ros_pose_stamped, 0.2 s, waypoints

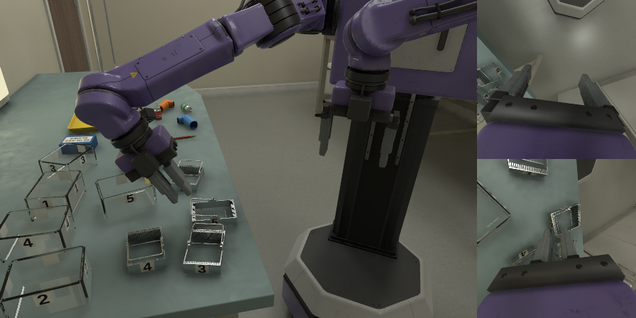R 563 -346 71, -27 42 -87, -46 73 50, 20. L 420 -60 146, 0 0 -100, 0 100 0, 94. Camera 1010 -24 431, -80 -36 -47, -41 91 0
right_pose: {position: {x: 0.5635, y: -0.3460, z: 0.0711}, orientation: {x: 0.265, y: -0.928, z: -0.249, w: 0.073}}
right_gripper: {position: 0.0199}
left_pose: {position: {x: 0.4199, y: -0.0603, z: 0.1460}, orientation: {x: 0.000, y: 1.000, z: 0.000, w: 0.000}}
left_gripper: {position: 0.0940}

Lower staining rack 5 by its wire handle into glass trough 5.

right_pose: {position: {x: 0.5583, y: -0.3377, z: 0.0507}, orientation: {x: 0.262, y: -0.931, z: -0.246, w: 0.069}}
left_pose: {position: {x: 0.4198, y: -0.0603, z: 0.1461}, orientation: {x: 0.000, y: 1.000, z: 0.000, w: 0.000}}
